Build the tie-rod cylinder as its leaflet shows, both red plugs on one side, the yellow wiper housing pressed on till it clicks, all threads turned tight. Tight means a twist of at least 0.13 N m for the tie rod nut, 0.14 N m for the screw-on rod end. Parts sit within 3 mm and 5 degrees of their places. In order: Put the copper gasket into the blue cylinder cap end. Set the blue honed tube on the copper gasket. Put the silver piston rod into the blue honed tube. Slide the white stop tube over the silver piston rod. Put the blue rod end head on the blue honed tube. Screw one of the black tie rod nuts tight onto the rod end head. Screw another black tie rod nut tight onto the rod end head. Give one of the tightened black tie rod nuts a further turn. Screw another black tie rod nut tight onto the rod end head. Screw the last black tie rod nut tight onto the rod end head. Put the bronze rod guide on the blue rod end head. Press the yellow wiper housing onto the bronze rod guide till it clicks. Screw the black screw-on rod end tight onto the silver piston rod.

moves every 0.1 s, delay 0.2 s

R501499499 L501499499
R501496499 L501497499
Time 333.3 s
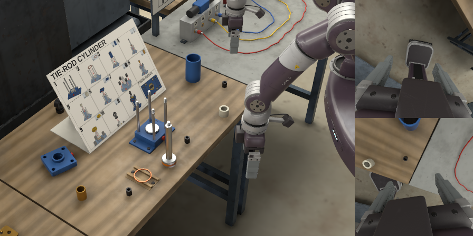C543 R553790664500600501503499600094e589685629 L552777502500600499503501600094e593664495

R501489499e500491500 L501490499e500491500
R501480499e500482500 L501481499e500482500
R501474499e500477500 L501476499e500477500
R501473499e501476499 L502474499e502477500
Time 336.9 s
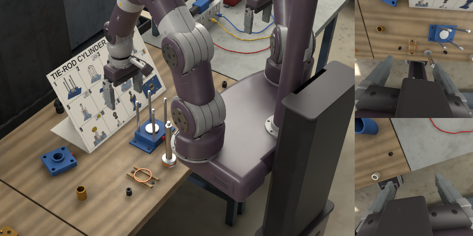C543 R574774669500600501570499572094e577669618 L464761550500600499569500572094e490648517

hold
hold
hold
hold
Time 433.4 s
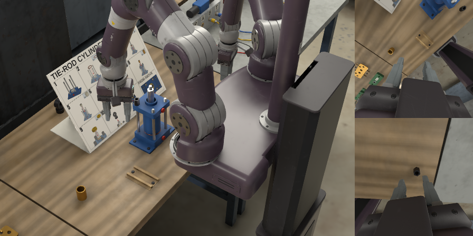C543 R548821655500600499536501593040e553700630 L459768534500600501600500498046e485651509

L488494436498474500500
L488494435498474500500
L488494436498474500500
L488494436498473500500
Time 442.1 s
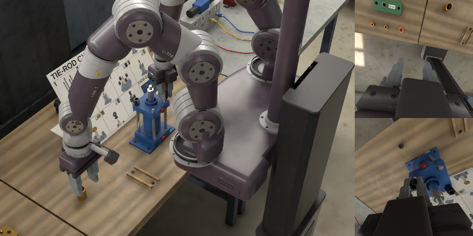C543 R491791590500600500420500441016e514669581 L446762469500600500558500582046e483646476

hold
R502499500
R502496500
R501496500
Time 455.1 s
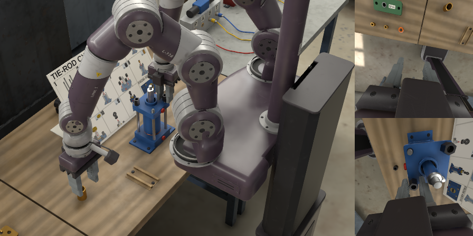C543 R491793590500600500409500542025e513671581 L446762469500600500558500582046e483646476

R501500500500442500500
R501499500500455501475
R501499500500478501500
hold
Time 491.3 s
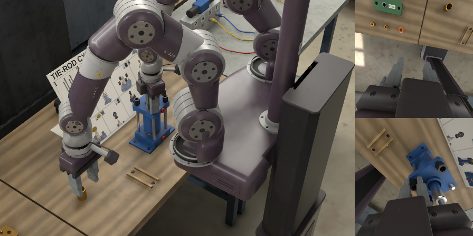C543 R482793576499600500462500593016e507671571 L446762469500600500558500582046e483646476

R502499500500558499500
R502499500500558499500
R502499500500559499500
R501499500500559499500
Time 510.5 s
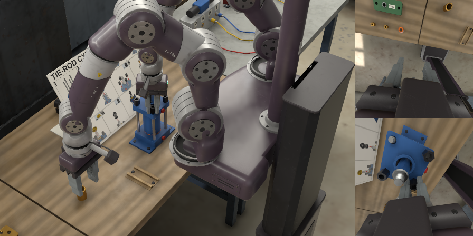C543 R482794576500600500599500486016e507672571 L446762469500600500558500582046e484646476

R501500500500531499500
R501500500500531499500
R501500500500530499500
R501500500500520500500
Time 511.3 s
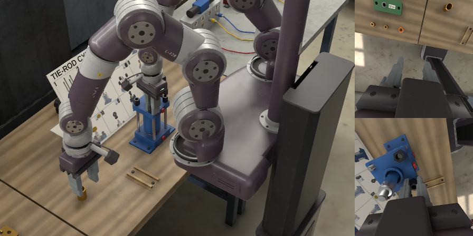C543 R482794576499600500568500427016e507672571 L446762469500600500558500582046e483646476

R501499500500501500500
hold
hold
hold
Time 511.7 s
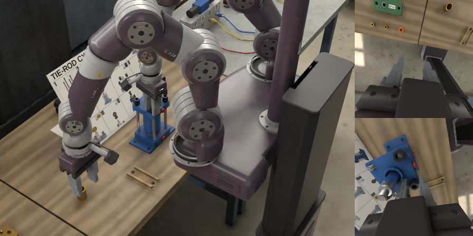C543 R481794576500600500567500426025e507672571 L446762469500600500558500582046e484647476

R502487500
R502473500
R502462501
R504458502
R511465510
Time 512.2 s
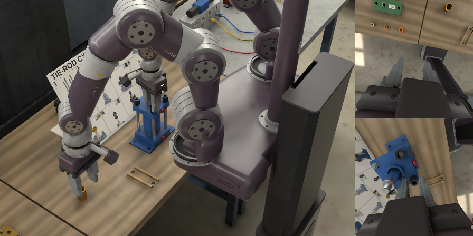C543 R482790576499600500567500426025e510668571 L446762469500600500558500582046e483646476

R521478519
R531496529
R536512534
R536528533
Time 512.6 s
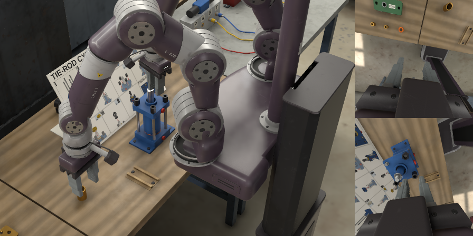C543 R486775580499600500567501426025e520657572 L446762469500600500558500582046e483647476

R533538529
R530541526
R527538524
R522529518
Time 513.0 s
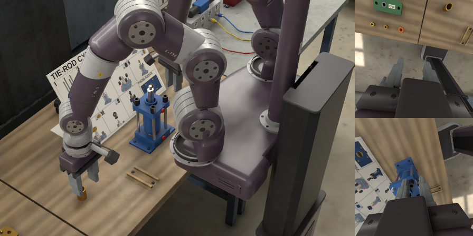C543 R500785594499600499567500426025e521662583 L446762469500600500558500582046e484646476

R516521512
R509511507
hold
hold
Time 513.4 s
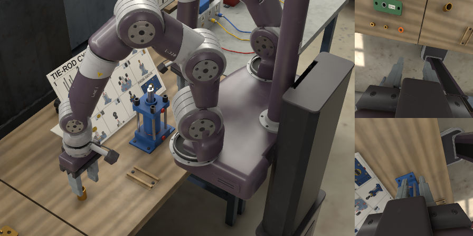C543 R509798602500600499567500426025e520673594 L446762469500600500558500582046e484646476

hold
B502497503
B507489512
B513477524
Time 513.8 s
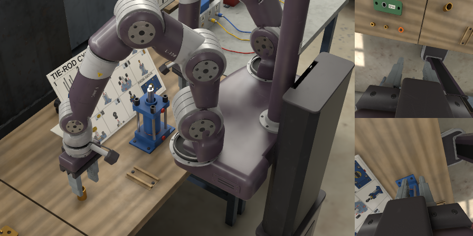C543 R510799603500600500567500426025e520674595 L446762469500600500558500582046e484646476

L501499504500500500500 B520465535
B526456544
L501498505 B530450551
B531449553
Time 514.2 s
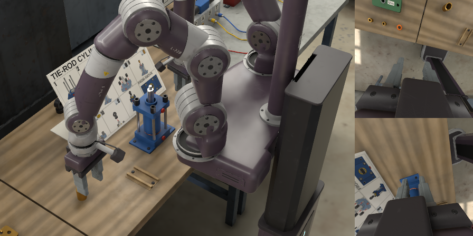C543 R506799607500600501571501429025e516674603 L449762470500600500554500584046e487646482

B531450552
B528454548
B523461540
B517471530
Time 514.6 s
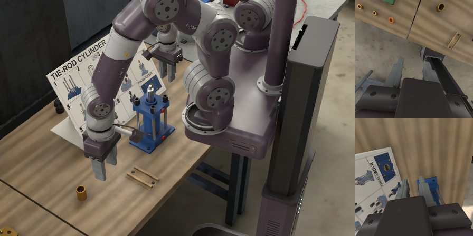C543 R491799627500600500582500442025e503674621 L458762483500600500538500592046e493647497

B510483518
hold
hold
hold
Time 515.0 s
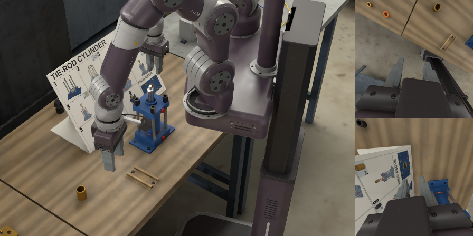C543 R481800636500600500587500450025e494674631 L462762490500600500530500596046e496646507

hold
hold
hold
hold
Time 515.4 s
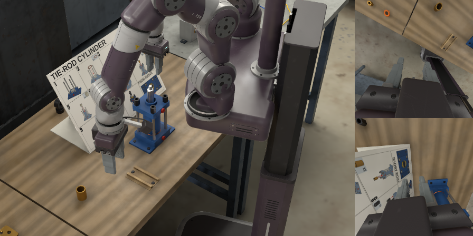C543 R481799635500600500587500450025e494674631 L463762488500600500529500596046e496646507

hold
hold
R500496505500491500515
R499492511500481500500
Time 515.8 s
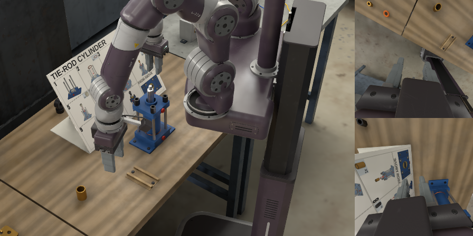C543 R481799636500600500587500450025e494674631 L462762489500600500530500596046e496647507

R498488519500470500500
R497485524499460500500
R496482528499453500500
R496480530500448501500
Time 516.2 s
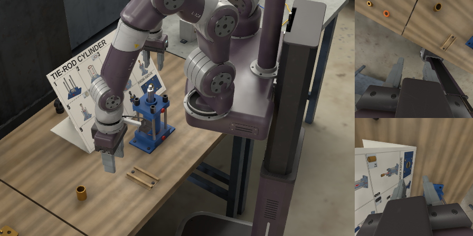C543 R481796640500600500597500475040e495671634 L462762488500600500530500596046e496647507

R496479531500446501500
R496479532500446500500
R496480532501446500500
R495481532501446500500
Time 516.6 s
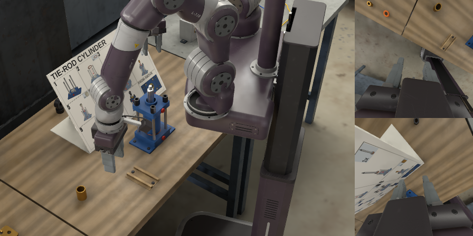C543 R479789651499600499592501538040e501666640 L462762489500600500530500596046e496647507

R495482531500446500500
R496484531500447500500
R496491528501452500500
R497499526501456500500
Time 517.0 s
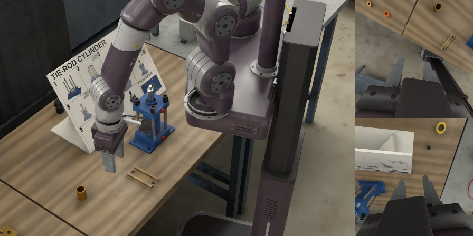C543 R476780666500600499526501596040e505663645 L462762489500600500530500596046e496647507

R497511526500455500500
R497522526500455501500
R497532521501462501500
R498540515501473501500
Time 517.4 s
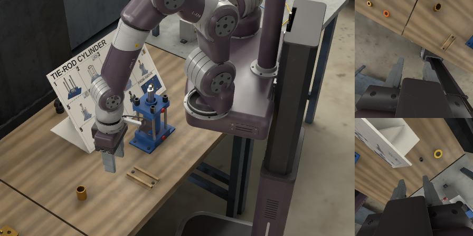C543 R474780678500600499458501591040e505667651 L462762489500600500530500596046e496647507

R500549509501484501500
R501557504501491500500
R501559502501494500500
R500557501501495501500
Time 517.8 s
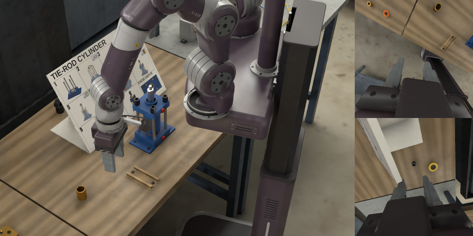C543 R473797686500600499424501565040e501682660 L462762489500600500530500596046e496647507

R501545501501497501500
R501531500501498501500
R501515499
hold
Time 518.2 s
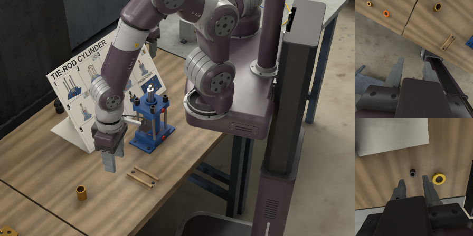C543 R473818687501600499419501559040e497702664 L462762489500600500530500596046e496646507

hold
hold
hold
hold
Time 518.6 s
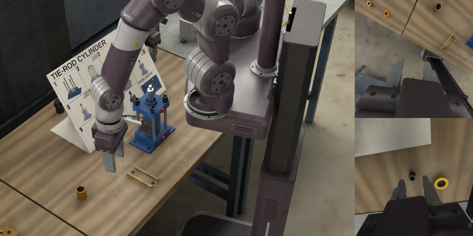C543 R473824687500600500418500558040e497706664 L463762489500600500530500596046e496646507

hold
R500499499
hold
hold
hold
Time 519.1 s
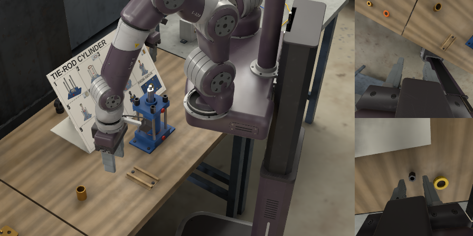C543 R473824687500600500418500558040e497706664 L462762489500600500530500596046e496646507

R502509498 Le504504503
R503517497500501500500
R503519497
R501515499
R501510499
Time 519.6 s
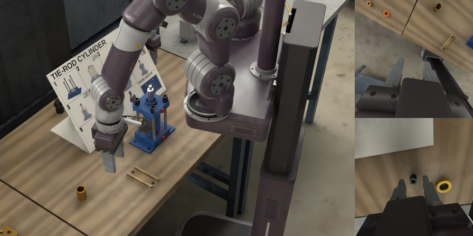C543 R473828686500600500419500558040e496709664 L462762489500600500530500596046e497648508

hold
hold
R501499499500500501460
hold
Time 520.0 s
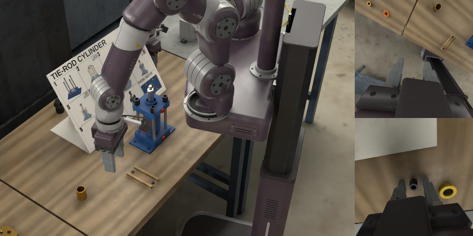C543 R473833686500600500419500558040e496713664 L462762489500600500530500596046e497647507

R501499500500500500500
R501499500
hold
hold
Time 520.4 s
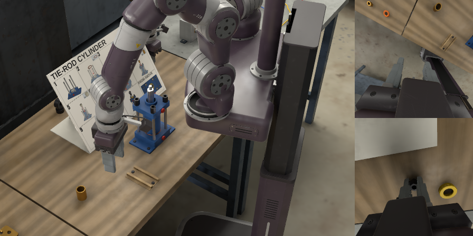C543 R473833686500600500419500558016e496713664 L462762489500600500530500596046e497647507

R501483499
R501466499
R500451499500499500500
R501442497
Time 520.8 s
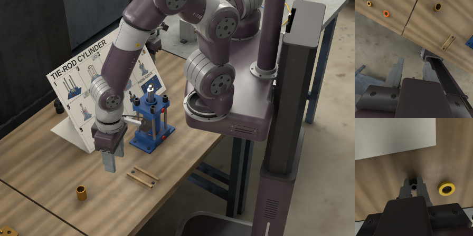C543 R474828686499600500419499559016e496711664 L462762489500600500530500596046e497647507

R501437497500498499500
R501436497499498499500
R501436495499497499500
R501437492499495499500
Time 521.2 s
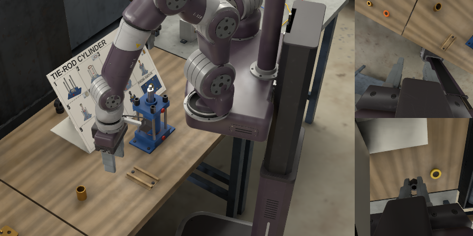C543 R474804685499600501418499557016e499690661 L462762489500600500530500596046e497647507

R501439484499491500500
R502444475499485500500
R503459462499478499500
R503474451499471499500
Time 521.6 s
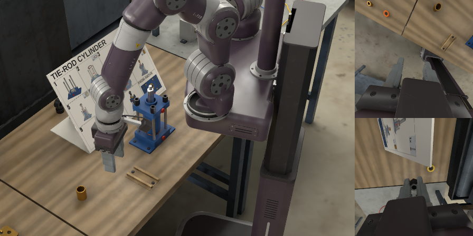C543 R474778680499600501412499548016e506668652 L462762489500600500530500596046e497647507

R504489443499466500500
R504499439499464500500
R505503437499463500500
R505504438499462500500
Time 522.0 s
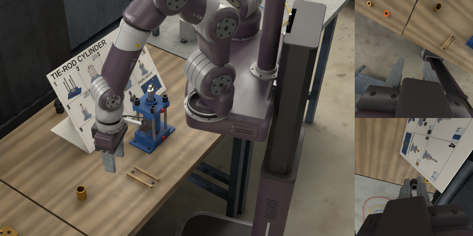C543 R475769661500600501401499512016e510656638 L462762489500600500530500596046e497647507

R505504438499462500500
R505504438498463500500
R505504437498463500500
R505504438498463500500
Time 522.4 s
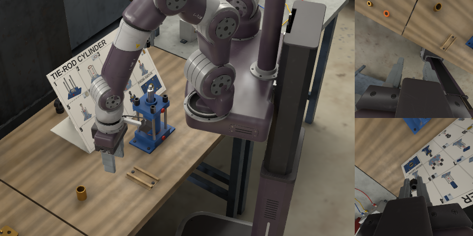C543 R476771631500600502412501452016e510653624 L462762488500600500530500596046e497647507

R505504444498466500500
R504506452498471500500
R503515467499480500500
R502525482499489500500
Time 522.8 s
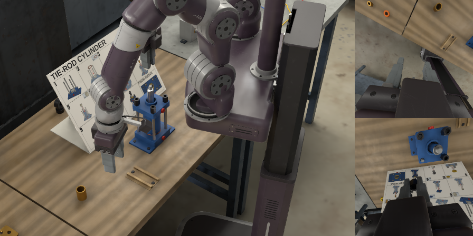C543 R478773606500600501448501415016e509653610 L462762488500600500530500596046e497647508

R501528493499495500500
R501524499
R501514500
hold
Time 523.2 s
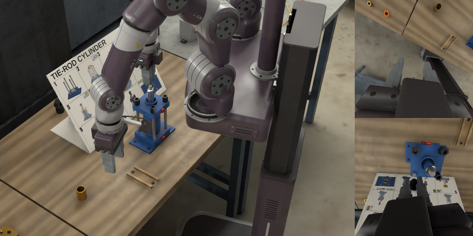C543 R478783599500600501461501408016e503660603 L462762488500600500530500596046e497647507

hold
hold
hold
hold
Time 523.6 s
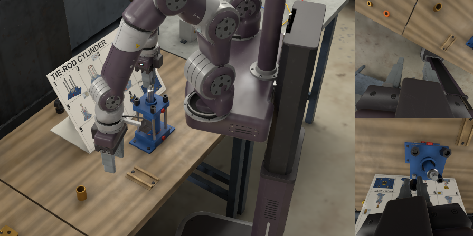C543 R478786599500600500461500408016e500663603 L462762488500600500530500596046e497647507

R501500502
R501500502
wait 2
R501508500
R501516500
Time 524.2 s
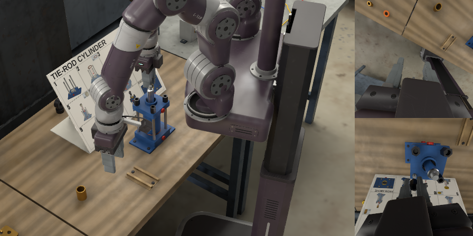C543 R478786599500600500461500408016e500663603 L462762488500600500530500596046e497647507

R500515500
R501509500
R501503501499500501500
hold
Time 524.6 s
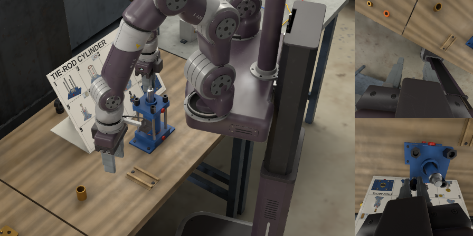C543 R478791599500600501461501408016e497667602 L462762488500600500530500596046e497647507

hold
hold
R501501500
R501502500500504500500
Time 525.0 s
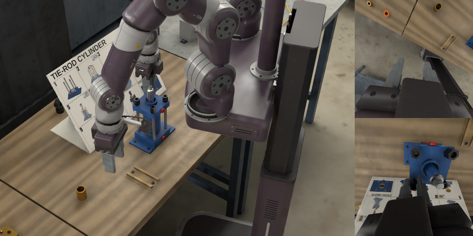C543 R478792599500600500461500408016e497668602 L462762488500600500530500596046e497647507

R501502500500524500500
R501501500500546500500
R501501500500556500500
R501501500501558500500
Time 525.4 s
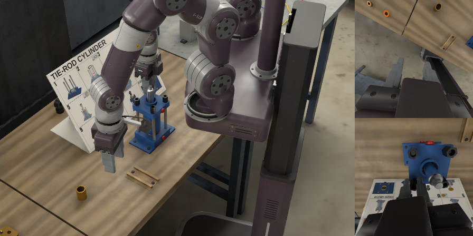C543 R478792599500600500448500415016e496668602 L462762488500600500530500596046e497647507

R500501500500558500500
R500501500500559500500
R500501500501559500500
R500501501500559500500
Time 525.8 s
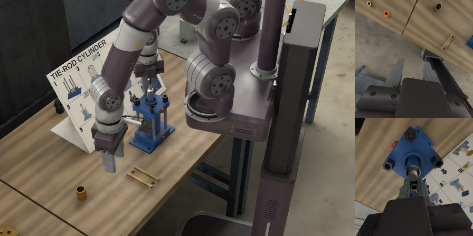C543 R478792599499600499402499482016e496668602 L462762488500600500530500596046e497647507

R501501501500559499500
R501501501500559499500
R501501501500559499500
R501501501500559499500e500501500
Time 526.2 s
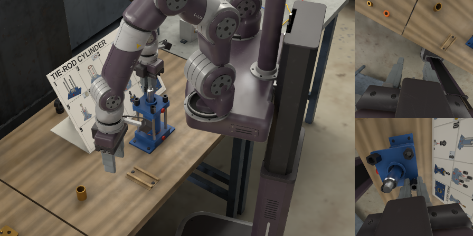C543 R478793599499600500423500564016e495668602 L463762488500600500530500596046e497647507

R501501501500559499500
R501501501500558499500
R501501501500558499500
R501501501500559499500
